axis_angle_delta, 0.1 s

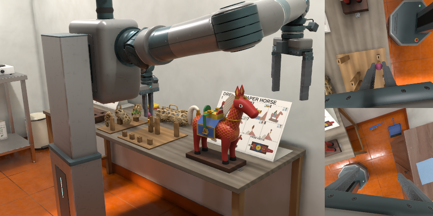R 383 -577 1173, 0 0 -100, -29 -96 0, 128. L 413 304 903, 1 -1 -100, -99 -13 0, 23. Base. Camera -555 -1248 1427, 54 80 -26, 82 -57 -4

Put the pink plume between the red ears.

right position: 0.0 0.0 0.0; rotation: 0.05 -1.00 0.00 0.1
left position: 1.5 -5.4 3.8; rotation: 0.20 0.98 0.05 0.3; gripper: 2.0
base: 0.0 0.0 0.0
